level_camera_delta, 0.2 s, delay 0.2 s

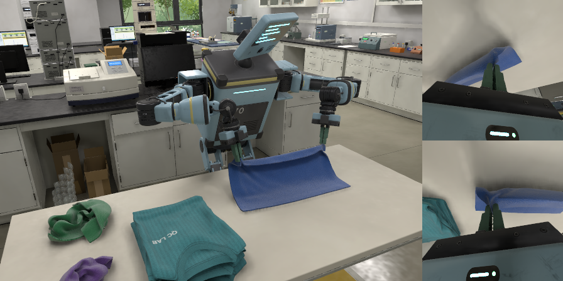R 93 565 1207, 20 96 -19, 75 -2 66, 4. L 478 567 1365, -15 94 -31, 86 -3 -51, 3. Base. Camera 1516, -1 37 93, 100 3 0

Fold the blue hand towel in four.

R482523542508499508498 L482522542512503496499 B500500500
